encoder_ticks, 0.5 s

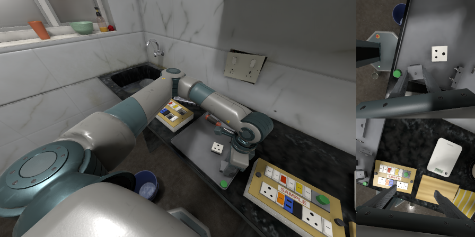R joints 107 70 -80 123 -70 108 -123, 440 -384 1089, 0 0 -100, 0 -100 0, 128. L joints 86 15 -92 123 -95 90 30, 418 -14 878, 0 0 -100, 98 20 0, 46. Torso joints 661. Base. Camera 123 42 1388, 59 39 -71, 55 -84 0
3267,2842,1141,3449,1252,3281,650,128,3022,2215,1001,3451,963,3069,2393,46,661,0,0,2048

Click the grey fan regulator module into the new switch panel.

3267,2842,1141,3449,1252,3281,650,128,3056,2218,1035,3455,1015,3087,2389,36,661,0,0,2048
